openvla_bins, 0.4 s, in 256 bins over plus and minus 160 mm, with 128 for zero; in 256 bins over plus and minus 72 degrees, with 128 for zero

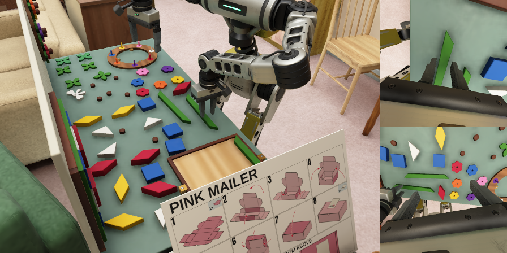R -155 -293 1075, 0 76 65, -74 -44 51, 110. L 62 -52 1116, -1 76 65, -89 29 -35, 32. Base. Camera 731, 0 -76 -65

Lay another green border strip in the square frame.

128 128 128 128 128 128 255 127 140 138 128 129 129 73 128 128 128
